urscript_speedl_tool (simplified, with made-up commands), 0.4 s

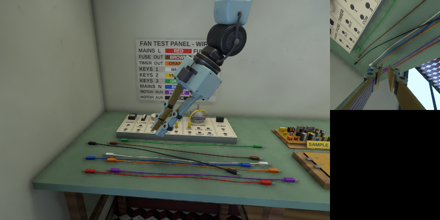R -14 274 540, -57 82 -6, 48 27 -84, 20. Base. Camera 416, 0 36 93, 100 -1 0

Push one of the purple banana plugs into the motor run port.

speedl(in_tool([-0.069, 0.036, 0.072, 0.19, -0.40, 0.52]), a=5)
rq_move(226)
set_base([0.000, 0.000, 0.000])
